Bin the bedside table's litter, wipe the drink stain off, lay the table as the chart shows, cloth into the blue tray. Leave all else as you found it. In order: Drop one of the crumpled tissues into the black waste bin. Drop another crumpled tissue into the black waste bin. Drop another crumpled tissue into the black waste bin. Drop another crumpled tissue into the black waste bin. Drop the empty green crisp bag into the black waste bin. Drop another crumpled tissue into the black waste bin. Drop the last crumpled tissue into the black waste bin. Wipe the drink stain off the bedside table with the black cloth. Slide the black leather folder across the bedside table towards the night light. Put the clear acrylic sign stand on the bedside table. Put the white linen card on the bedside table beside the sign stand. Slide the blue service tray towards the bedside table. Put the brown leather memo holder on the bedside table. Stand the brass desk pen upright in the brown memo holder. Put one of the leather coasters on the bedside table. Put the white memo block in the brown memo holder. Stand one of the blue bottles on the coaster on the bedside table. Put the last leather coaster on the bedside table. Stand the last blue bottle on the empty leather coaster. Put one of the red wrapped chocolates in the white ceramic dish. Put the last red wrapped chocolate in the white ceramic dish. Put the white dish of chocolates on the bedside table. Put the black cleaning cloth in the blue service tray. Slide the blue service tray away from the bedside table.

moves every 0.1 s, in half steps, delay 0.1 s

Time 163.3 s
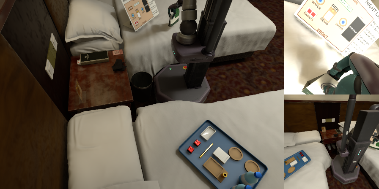C554 R564720639503600504421500561005t516534625i524555626m507554626r490541558l478541552e575601570

R374428480500482502500
R372430479500482502500
R372430479500482502500
R370432475502482500500
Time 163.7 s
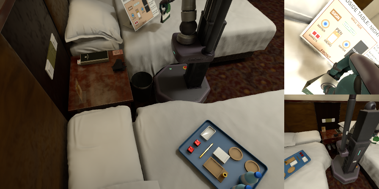C554 R543708636502600504415500553005t516534625i524555626m507554626r490541558l478541552e569596560

R371432471502480500500
R371436461502480502500
R373440453500478502500
R376446444500478502500
